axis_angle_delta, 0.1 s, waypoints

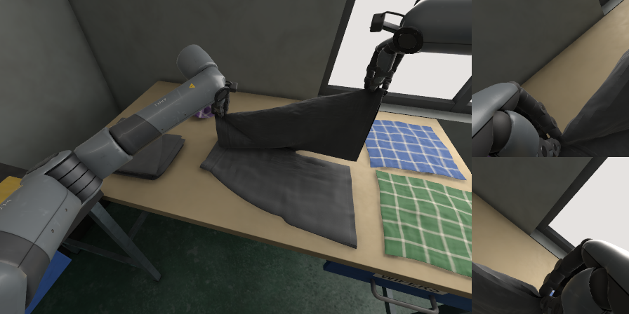R 665 -285 1035, -1 -1 -100, 98 -19 -1, 0, tips 17 44 121, 25 58 125, 6 57 124, -13 52 121. L 733 106 887, 0 1 -100, -98 19 0, 0, tips 17 -44 121, 24 -58 125, 6 -57 124, -13 -51 121. Base. Head 5 45. Camera 149 7 1286, 69 6 -72, 9 -100 0

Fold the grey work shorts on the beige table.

right position: 0.1 0.0 0.0; rotation: -0.05 -0.80 0.60 1.0; thumb: 0.3 2.0 -1.0; index: -0.1 -1.6 -0.7; middle: 0.0 -0.7 -0.3; ring: 0.0 0.1 0.0
left position: 0.1 0.0 0.0; rotation: -0.54 -0.81 0.22 0.4; thumb: 0.3 -1.9 -1.0; index: -0.1 1.7 -0.7; middle: 0.0 0.7 -0.4; ring: 0.0 -0.1 0.0
base: 0.0 0.0 0.0
head: 0.1 0.0
